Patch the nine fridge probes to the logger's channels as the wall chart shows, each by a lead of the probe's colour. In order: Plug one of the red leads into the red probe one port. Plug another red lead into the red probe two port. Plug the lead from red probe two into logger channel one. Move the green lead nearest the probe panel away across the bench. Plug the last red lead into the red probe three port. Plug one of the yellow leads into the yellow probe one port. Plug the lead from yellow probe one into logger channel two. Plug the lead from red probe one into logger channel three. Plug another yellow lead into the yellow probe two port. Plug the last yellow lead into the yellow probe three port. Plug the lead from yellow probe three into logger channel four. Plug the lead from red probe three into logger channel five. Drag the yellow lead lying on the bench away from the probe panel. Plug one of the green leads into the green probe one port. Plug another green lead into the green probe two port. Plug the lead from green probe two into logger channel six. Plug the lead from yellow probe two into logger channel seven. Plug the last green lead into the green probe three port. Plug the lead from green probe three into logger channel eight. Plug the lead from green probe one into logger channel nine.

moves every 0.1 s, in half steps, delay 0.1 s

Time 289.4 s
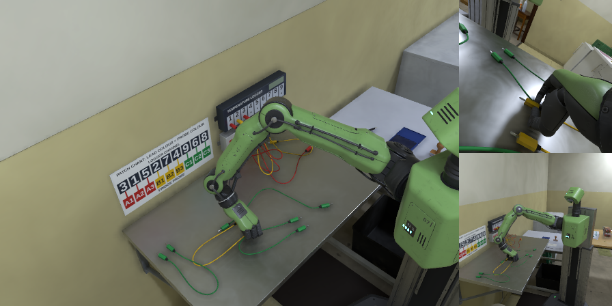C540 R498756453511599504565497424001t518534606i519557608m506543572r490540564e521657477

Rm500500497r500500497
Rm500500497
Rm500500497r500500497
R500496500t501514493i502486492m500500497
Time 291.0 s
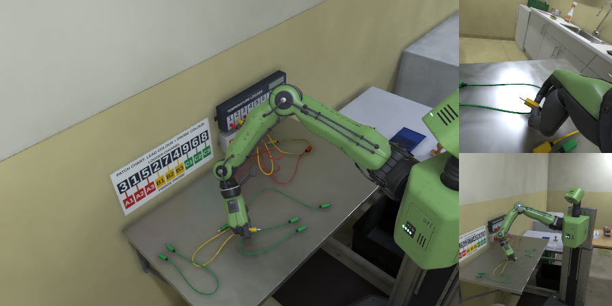C540 R495750449528596497486501401001t518535607i518557609m506545563r490543556e532656495

R496500494491554484500
R494500492489552482500
R494502492487552479500
R494502492485550479500
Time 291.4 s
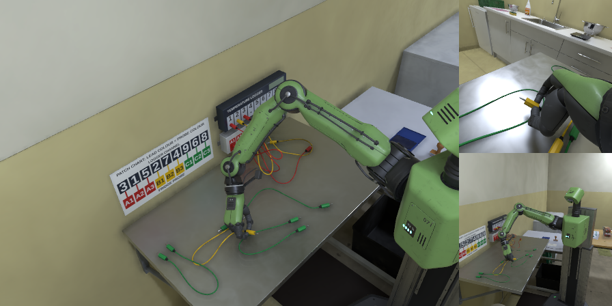C540 R495750447535591478449499414001t518535607i518557609m506545563r490543556e537661505

R496508492489544486500
R496518494494536492500
R498524496502522500500
R500526498506508506500
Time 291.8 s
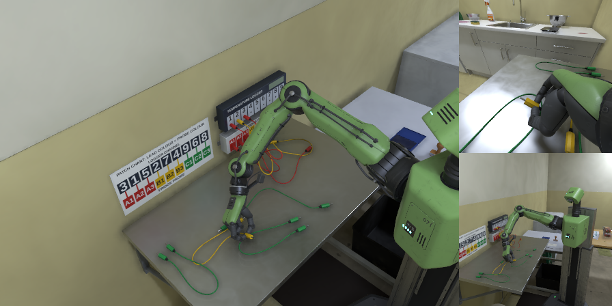C540 R494752445535585461426500433001t518535607i518557609m506545563r490543556e540666510

R500518498506502506500
R500508500504500502500
hold
hold
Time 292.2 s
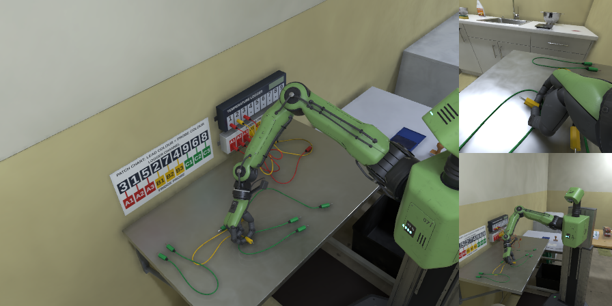C540 R494755445531588464425500434001t518535606i518557609m506545563r490543556e540666509

hold
hold
hold
hold
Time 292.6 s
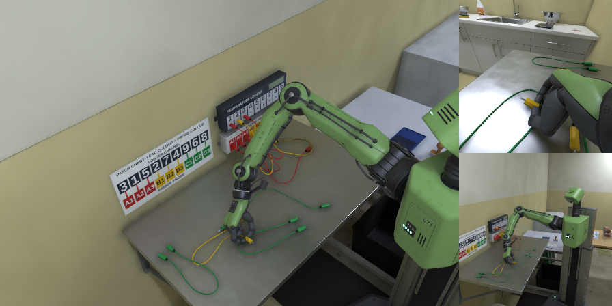C540 R494755445531588464425500434001t518535606i518557609m506545563r490543556e540666509

Rt502513493i503487492
Rt500500499i500499500
Rt500498500i500501500
Rt500497500i500503500
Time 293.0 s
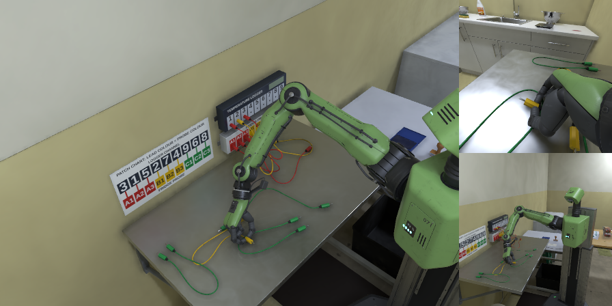C540 R494755445531588464425500434002t518534606i518558609m506545563r490543556e540666509

Rt500496500i500503499
Rt500494500i499507499m500499503r500499502
Rt499497500i499505499m500499507r500499505
Rt499500500m500498507r500497506
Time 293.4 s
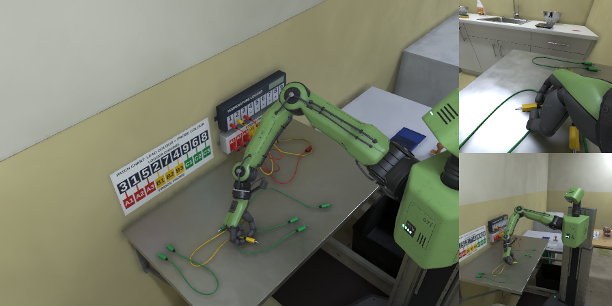C540 R493755445531588464425500434011t518528606i518564608m506544566r490542558e540666509

R500492498498498498500t500502500m500499507r500498506
R500480498494494496500m500500505r500499505
R496470504492492494500
R492464510492492494500
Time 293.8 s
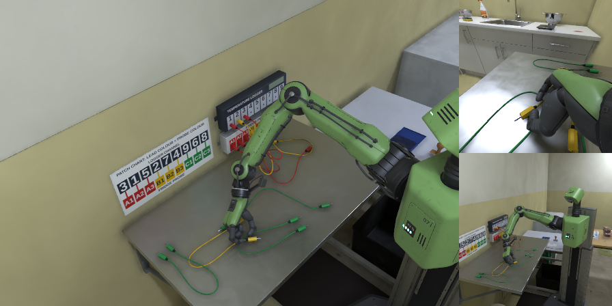C540 R493752445535586462427499432009t518530606i517565608m506543573r490540565e540665509

R481460525492494494500i500499500r500500501
R466458547494494496500
R464460557496496498500
R470466551
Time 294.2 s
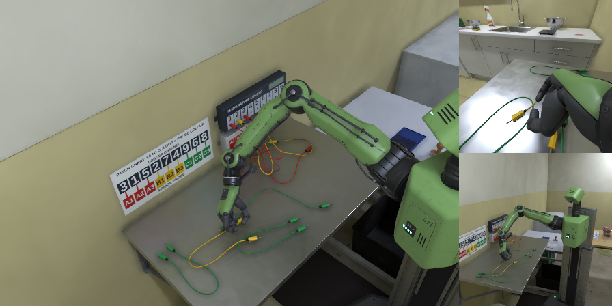C540 R488743453539583460430499429008t518530606i518564608m506543574r490540566e541664509

R483476533498498498500
hold
hold
hold
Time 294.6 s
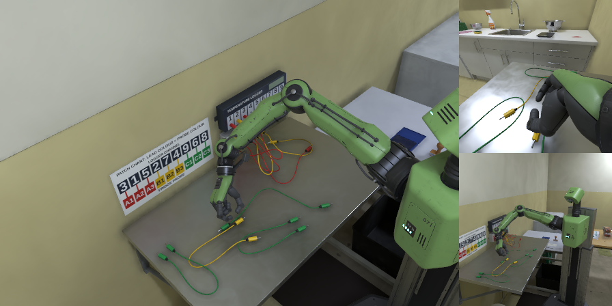C540 R485740457540582459430498428008t518530606i518564608m506543574r490540566e541664510

hold
B500500506
B500500520
B500500538
R498500496 B500500549
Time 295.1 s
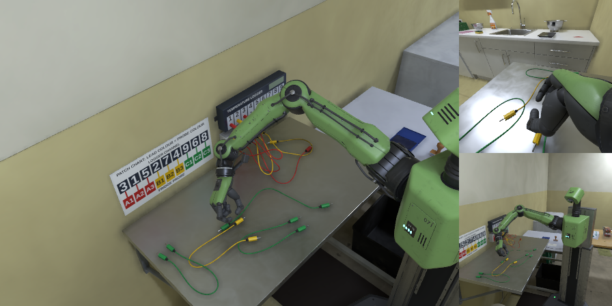C540 R484740452541582461433498426008t518530606i518564608m506543574r490540566e536664505

B500500550
B500500538
B500500519
hold
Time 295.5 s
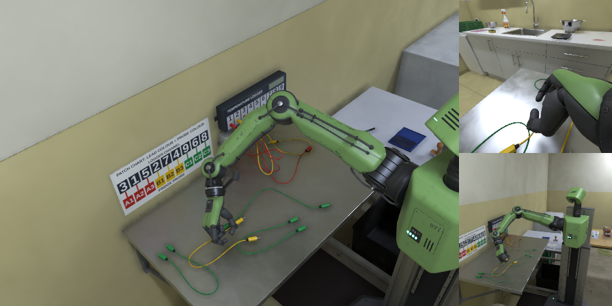C540 R481740433546582467443499418008t518530606i518564608m506543574r490540566e527664494

hold
R500500502
hold
hold
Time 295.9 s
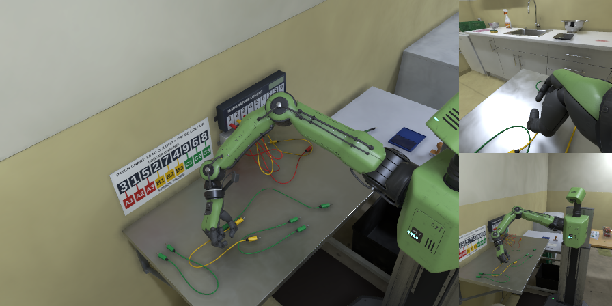C540 R481740434546582467443499418008t518530606i518564608m506543574r490540566e527664494

R504492503502490502500
R505486507503480507500
R505480513506466509500
R507480518508458510500
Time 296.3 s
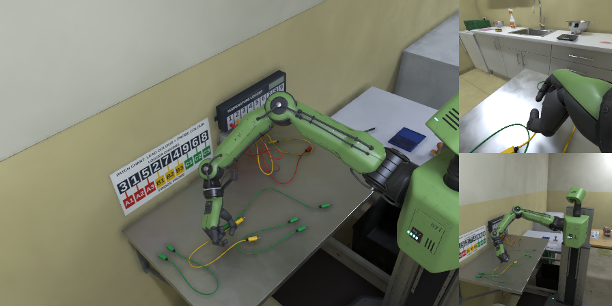C540 R481739435546584472451498413008t518530606i518564608m506543574r490540566e526661491

R506482520510452512500
R506486520510448512500
R505488517508446510500
R504492513509448508500
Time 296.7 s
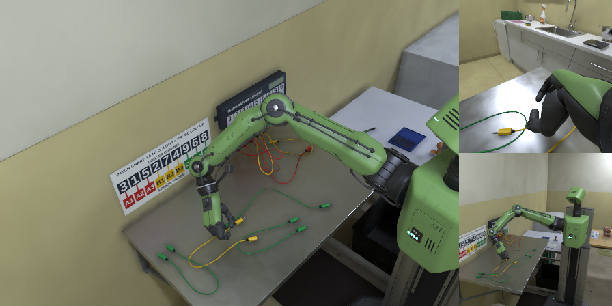C540 R482735440545589494485501401008t518530606i518564608m506543574r490540566e521657481

R506508509507452506500
R509526506503458505500
R511540504502474502500
R511540504
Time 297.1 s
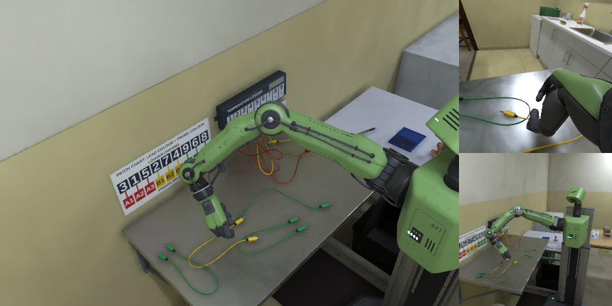C540 R484738443540591511517505402008t518530606i518564608m506543574r490540566e516657472

R508526502502500500500
hold
hold
hold
